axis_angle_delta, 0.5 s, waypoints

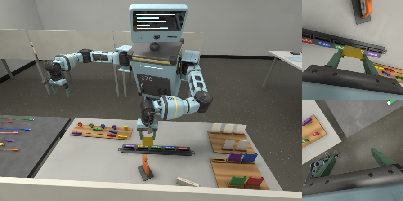R 407 -603 197, 0 0 -100, 1 -100 0, 110. L 529 115 123, 0 0 -100, 29 -96 0, 61. Base. Camera 1147 351 816, -79 -28 -55, -34 94 1

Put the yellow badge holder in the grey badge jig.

right position: 0.0 0.0 0.0
left position: 0.5 -3.2 -1.3; rotation: -0.76 -0.63 -0.18 0.2; gripper: 5.7
base: 0.0 0.0 0.0
